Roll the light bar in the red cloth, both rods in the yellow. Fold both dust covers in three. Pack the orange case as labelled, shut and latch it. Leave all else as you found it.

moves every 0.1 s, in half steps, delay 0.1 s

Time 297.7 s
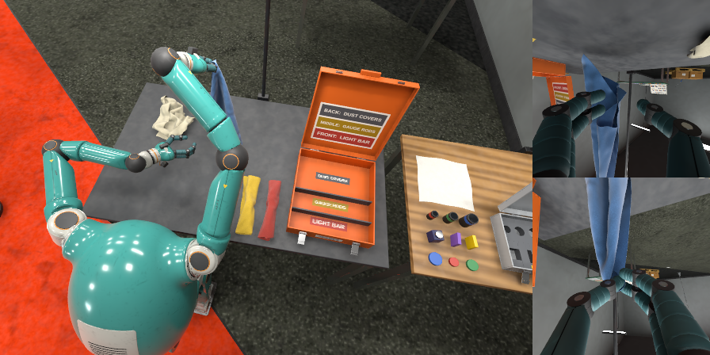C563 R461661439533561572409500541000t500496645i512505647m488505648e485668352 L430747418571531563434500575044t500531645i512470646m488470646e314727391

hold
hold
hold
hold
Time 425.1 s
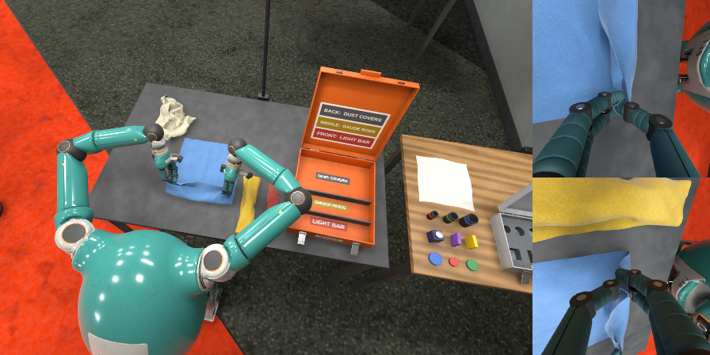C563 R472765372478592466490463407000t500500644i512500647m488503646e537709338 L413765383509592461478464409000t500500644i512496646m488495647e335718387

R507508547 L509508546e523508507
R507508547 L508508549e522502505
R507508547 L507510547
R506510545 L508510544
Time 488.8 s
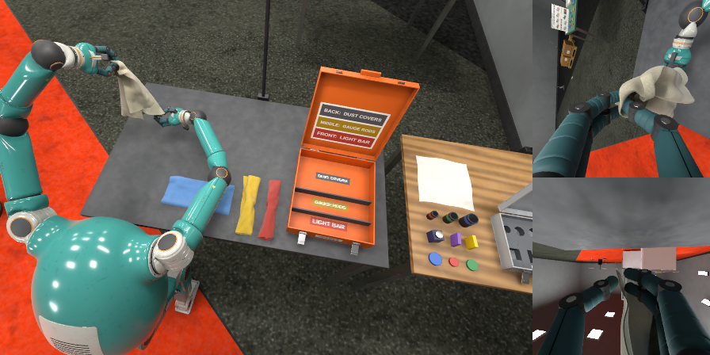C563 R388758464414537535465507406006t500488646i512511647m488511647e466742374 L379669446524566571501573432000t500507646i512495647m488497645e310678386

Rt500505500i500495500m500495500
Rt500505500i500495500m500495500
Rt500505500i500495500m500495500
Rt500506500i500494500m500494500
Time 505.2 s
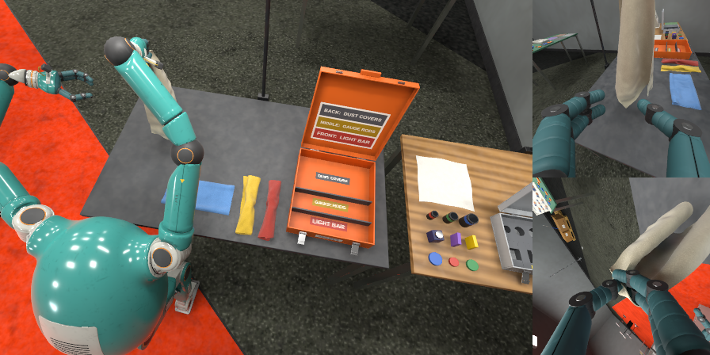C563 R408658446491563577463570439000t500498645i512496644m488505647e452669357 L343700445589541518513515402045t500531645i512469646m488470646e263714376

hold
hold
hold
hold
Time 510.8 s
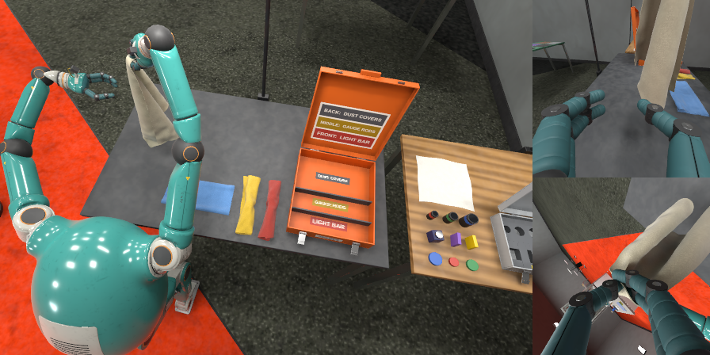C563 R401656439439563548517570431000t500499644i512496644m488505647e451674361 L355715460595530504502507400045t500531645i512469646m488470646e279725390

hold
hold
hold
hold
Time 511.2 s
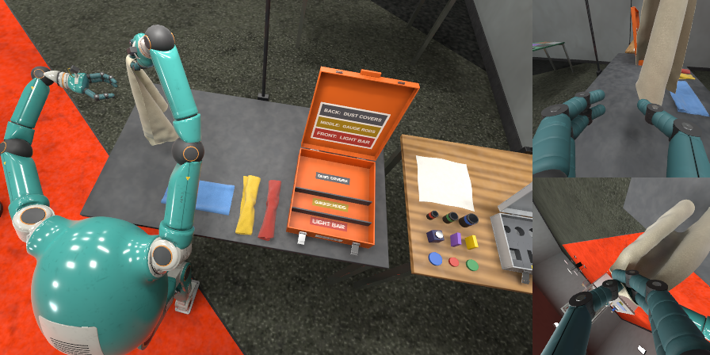C563 R401656439439563548517570431000t500499644i512496644m488505647e451674361 L355715460595530504502507400045t500531645i512469646m488470646e279725390

hold
hold
hold
hold
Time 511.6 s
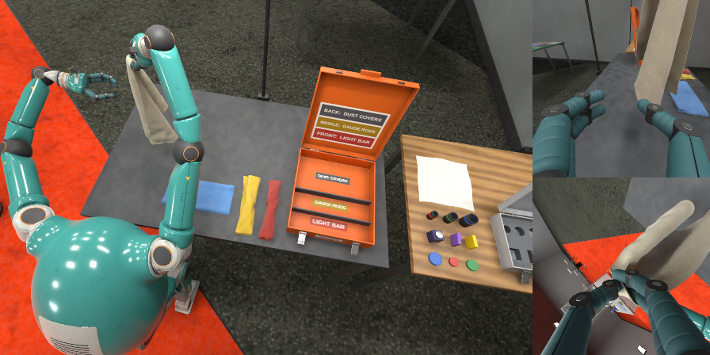C563 R401656439439563548517570431000t500499644i512496644m488505647e451674361 L355715460595530504502507400045t500531645i512469646m488470646e279725390

hold
hold
hold
hold
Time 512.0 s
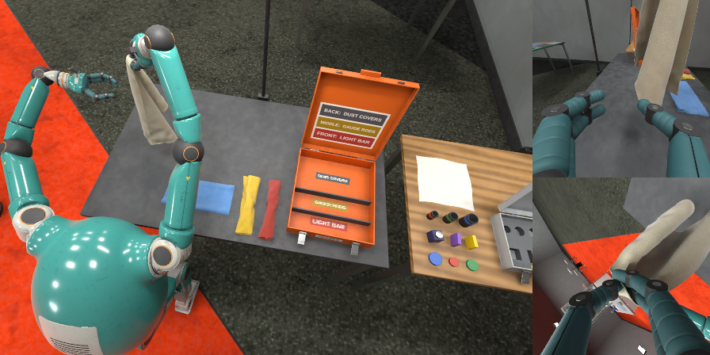C563 R401656439439563548517570431000t500499644i512496644m488505647e451674361 L355715460595530504502507400045t500531645i512469646m488470646e279725390

hold
hold
hold
hold
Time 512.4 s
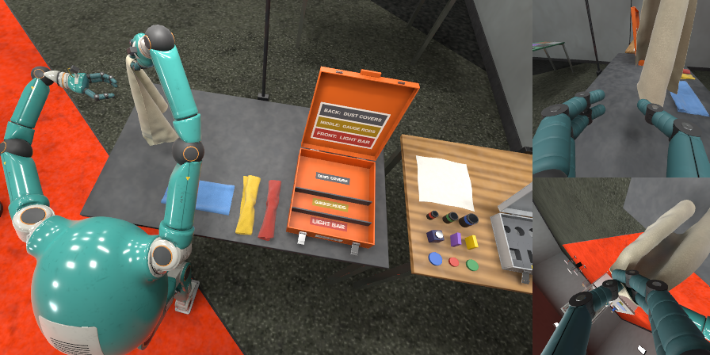C563 R401656439439563548517570431000t500499644i512496644m488505647e451674361 L355715460595530504502507400045t500531645i512469646m488470646e279725390

hold
hold
hold
hold
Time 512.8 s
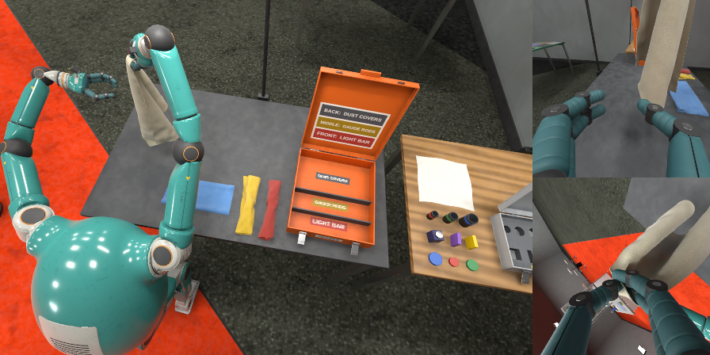C563 R401656439439563548517570431000t500499644i512496644m488505647e451674361 L355715460595530504502507400045t500531645i512469646m488470646e279725390

hold
hold
hold
hold
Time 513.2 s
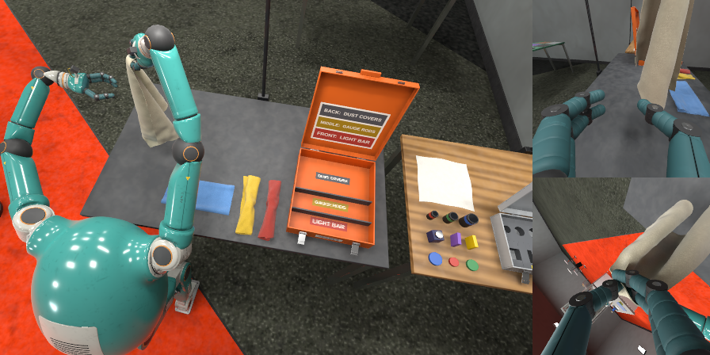C563 R401656439439563548517570431000t500499644i512496644m488505647e451674361 L355715460595530504502507400045t500531645i512469646m488470646e279725390

hold
hold
hold
hold
hold
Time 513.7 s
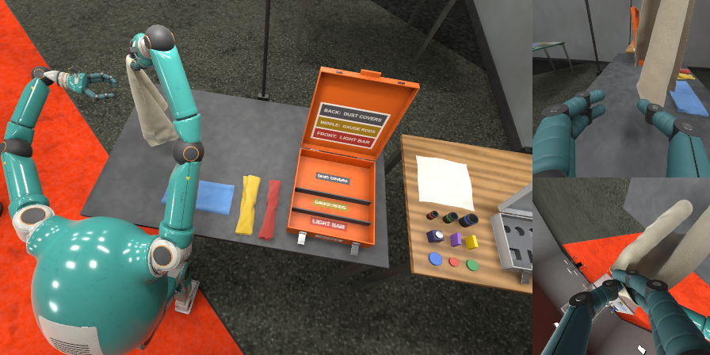C563 R401656439439563548517570431000t500499644i512496644m488505647e451674361 L355715460595530504502507400045t500531645i512469646m488470646e279725390

hold
hold
hold
hold
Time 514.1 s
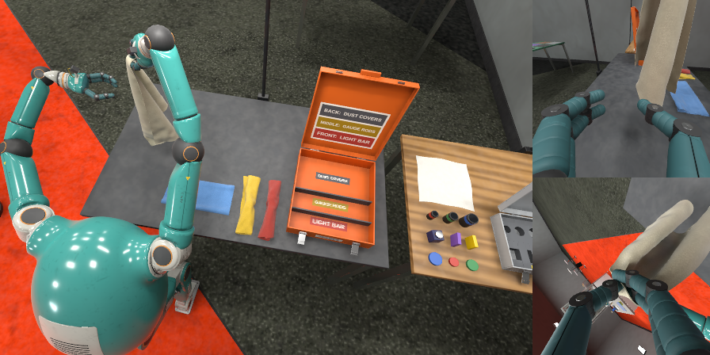C563 R401656439439563548517570431000t500499644i512496644m488505647e451674361 L355715460595530504502507400045t500531645i512469646m488470646e279725390

hold
hold
hold
hold
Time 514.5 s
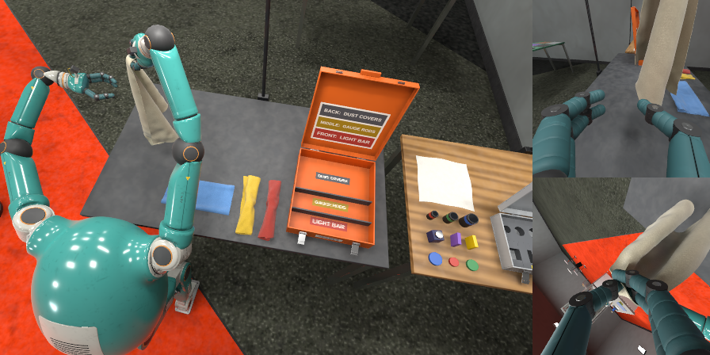C563 R401656439439563548517570431000t500499644i512496644m488505647e451674361 L355715460595530504502507400045t500531645i512469646m488470646e279725390

hold
hold
hold
hold
R498500492500496500500 L509500495498506501500t500498500i500501500m500501500
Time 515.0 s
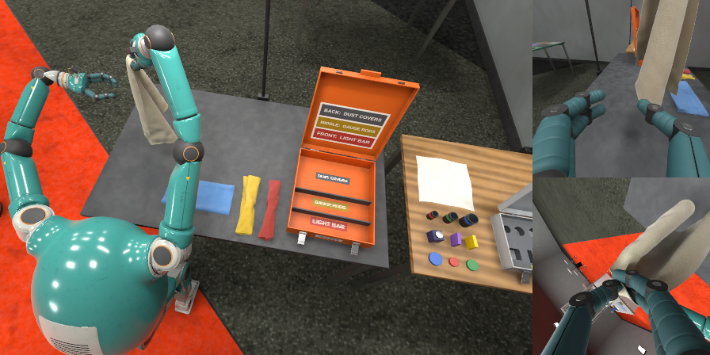C563 R401656439439563548517570431000t500499644i512496644m488505647e451674361 L355715460595530504502507400045t500531645i512469646m488470646e279725390

R497500483500492500500 L517500490496514500500t500489498i500508499m500508499
R498500480500492500500 L522498487496516500500t500497500i500502500m500502500
R496500481500492500500 L524498486496516500500t500488497i500510498m500510498
R496498481500492500500 L522498487496516500500t500503501i500499501m500499501
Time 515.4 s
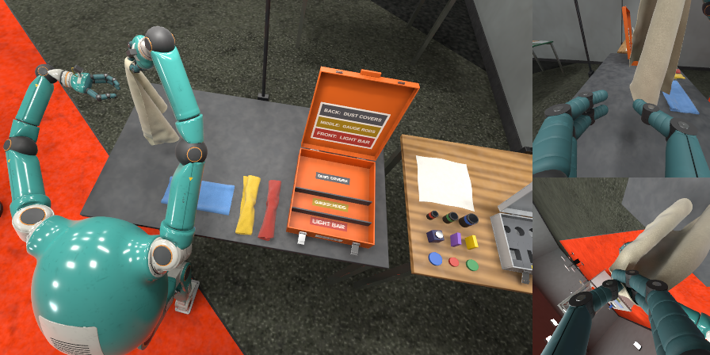C563 R400656436437563545520570432000t500499644i512496644m488505647e453675361 L358714457595530495493504400034t500525644i512474646m488474646e283725393

R496498481500492500500 L522498487495516499500
R496500481500492500500 L522500487495516499500
R496502481500492500500 L522500487496516500500
R496500481500492500500 L522498487496516500500m500499500
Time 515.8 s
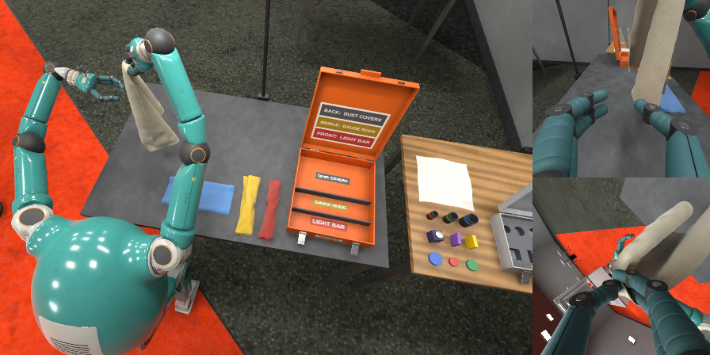C563 R399656432434563542524570433000t500499644i512496644m488505647e456676361 L363714454594529482481500402037t500527645i512473647m488474647e290724396

R496500481500490500500 L524498486496516500500
R496500481500490500500 L522500487496516500500
R496500481500492500500 L522500487495516499500
R496500481500492500500 L522500487493516500500
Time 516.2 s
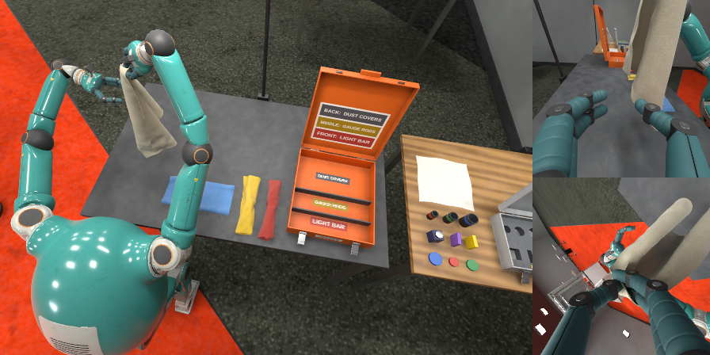C563 R398656428432563537529570435000t500499644i512496644m488505647e457677362 L367714451591529470470497405037t500528645i512473647m488473647e298722399

R496500481500492500500 L524498486494516501500
R496500481498492501500 L524498486496516500500
R496500481498492501500 L524500486496516500500
R494500483500492500500 L522500487496516500500
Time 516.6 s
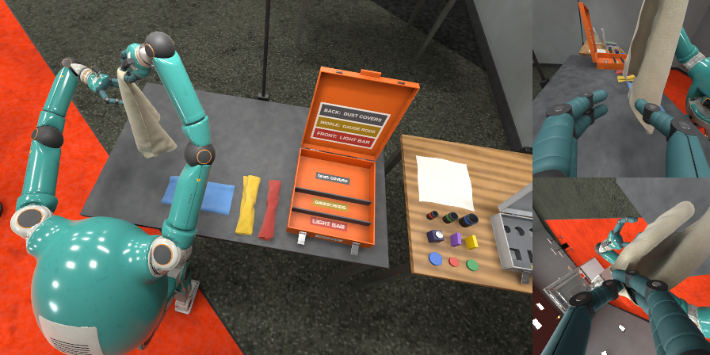C563 R397656423430563533532570436000t500499644i512496644m488505647e459678362 L372714448587527459459493409038t500528645i512473647m488473647e308719401

R497500483500492500500 L522500487496514500500
R497500488 L514500489497510499500
L504500495
hold
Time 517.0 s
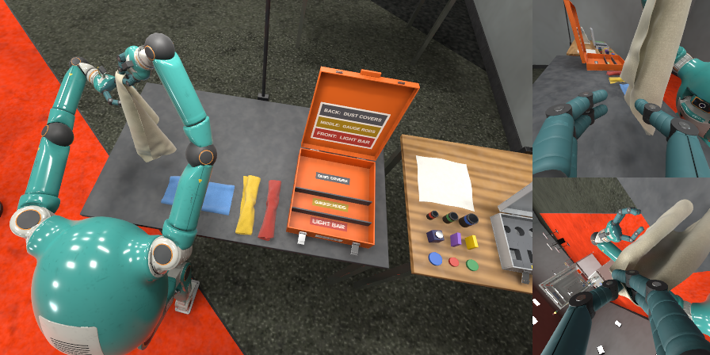C563 R397656420428563530535570437000t500499644i512496644m488505647e460679362 L376714445583526450451491413038t500528645i512473647m488473647e319715401

hold
hold
hold
hold
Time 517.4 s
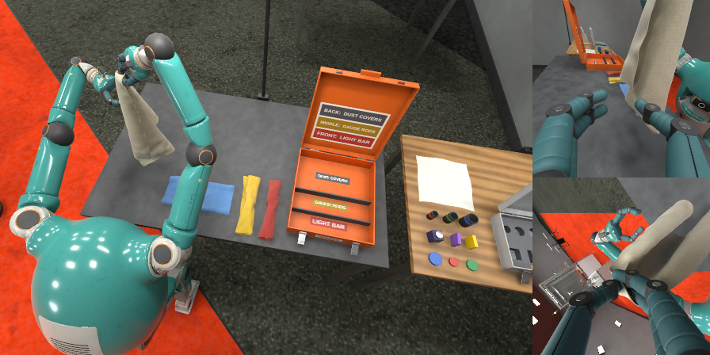C563 R396656421428563530534570437000t500499644i512496644m488505647e460679362 L376713445583526450451491413038t500528645i512473647m488473647e321714401

hold
hold
hold
hold
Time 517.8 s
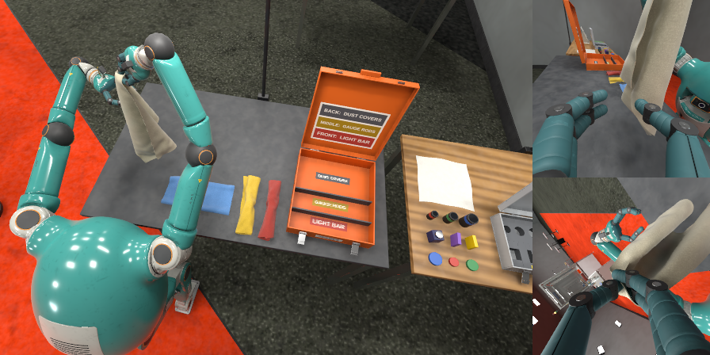C563 R396656421428563530534570437000t500499644i512496644m488505647e460679362 L376713445583526450451491413038t500528645i512473647m488473647e320714401

hold
hold
hold
hold
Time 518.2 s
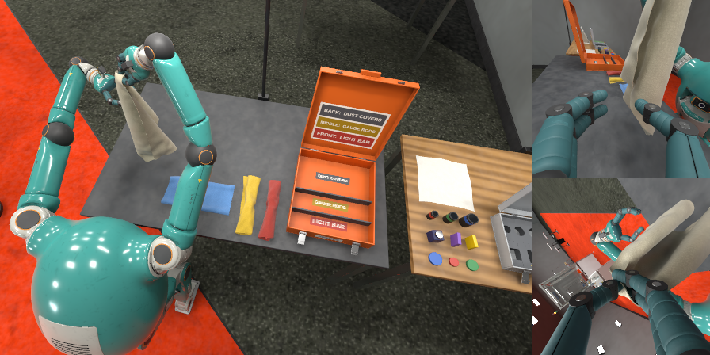C563 R396656421428563530534570437000t500499644i512496644m488505647e460679362 L376713445583526450451491413038t500528645i512473647m488473647e320714401

hold
hold
hold
hold
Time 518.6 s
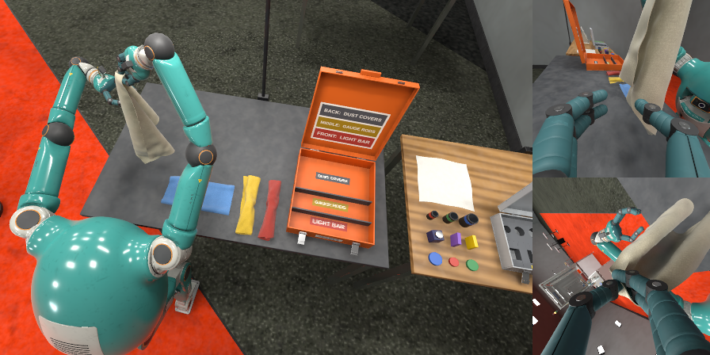C563 R396656421428563530534570437000t500499644i512496644m488505647e460679362 L376713445583526450451491413038t500528645i512473647m488473647e320714401

hold
hold
hold
hold
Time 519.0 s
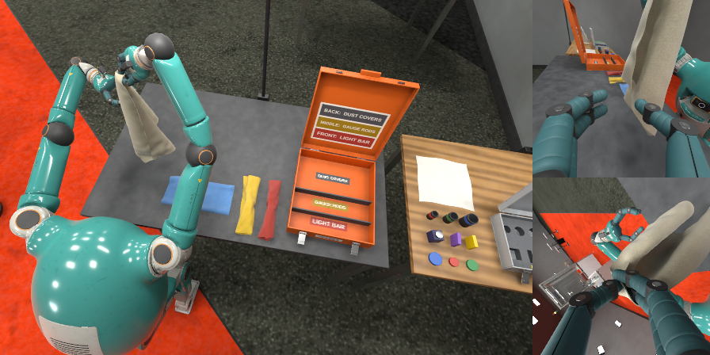C563 R396656421428563530534570437000t500499644i512496644m488505647e460679362 L376713445583526450451491413038t500528645i512473647m488473647e320714401

hold
hold
hold
hold
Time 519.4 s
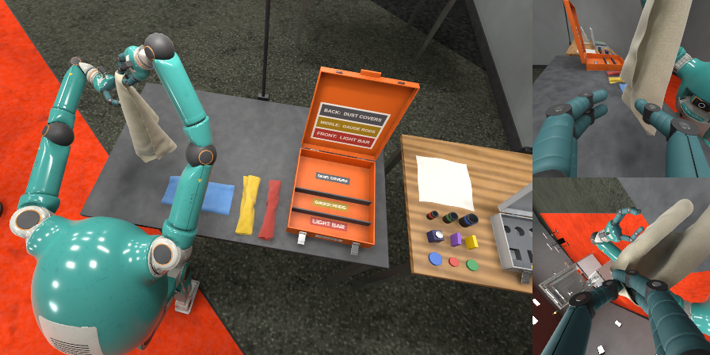C563 R396656421428563530534570437000t500499644i512496644m488505647e460679362 L376713445583526450451491413038t500528645i512473647m488473647e320714401

hold
hold
hold
hold
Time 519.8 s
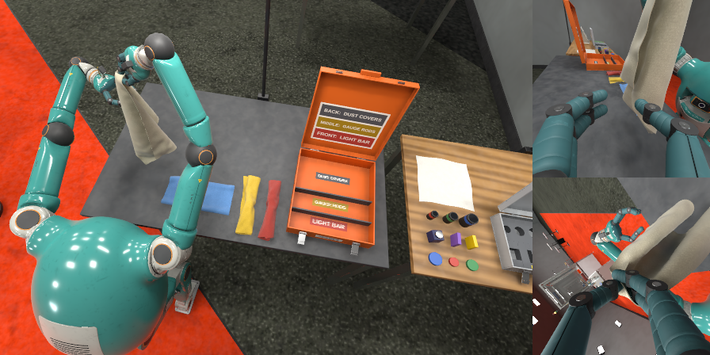C563 R396656421428563530534570437000t500499644i512496644m488505647e460679362 L376713445583526450451491413038t500528645i512473647m488473647e320714401

hold
hold
hold
hold
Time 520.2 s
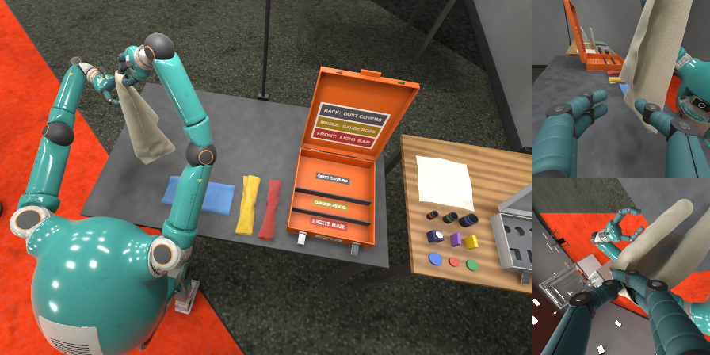C563 R396656421428563530534570437000t500499644i512496644m488505647e460679362 L376713445583526450451491413038t500528645i512473647m488473647e320714401

hold
hold
hold
hold
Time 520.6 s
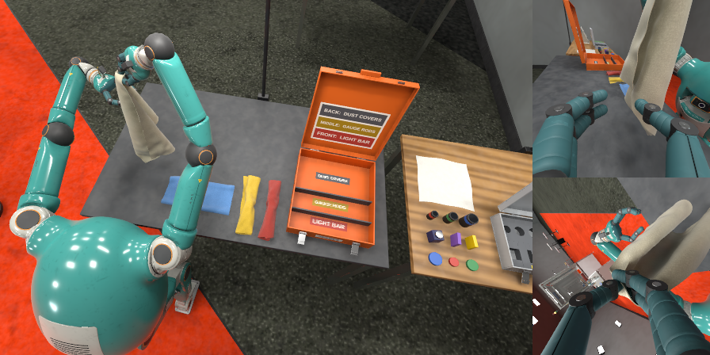C563 R396656421428563530534570437000t500499644i512496644m488505647e460679362 L376713445583526450451491413038t500528645i512473647m488473647e320714401

hold
hold
hold
hold
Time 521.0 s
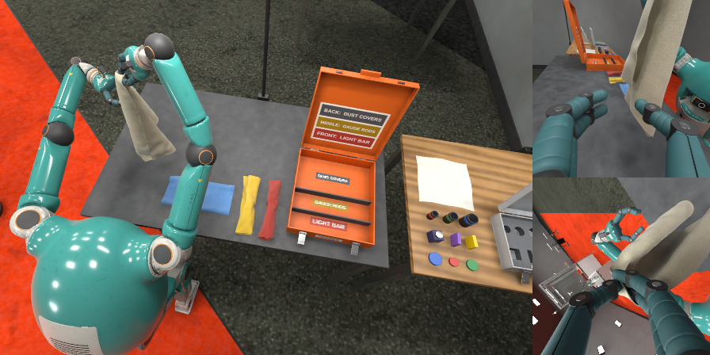C563 R396656421428563530534570437000t500499644i512496644m488505647e460679362 L376713445583526450451491413038t500528645i512473647m488473647e320714401

hold
hold
hold
hold
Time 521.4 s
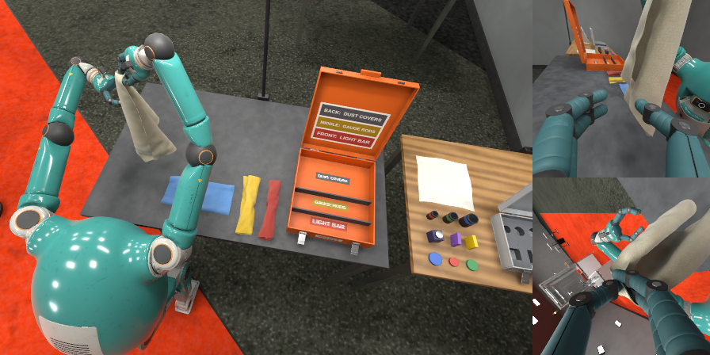C563 R396656421428563530534570437000t500499644i512496644m488505647e460679362 L376713445583526450451491413038t500528645i512473647m488473647e320714401

hold
hold
hold
hold
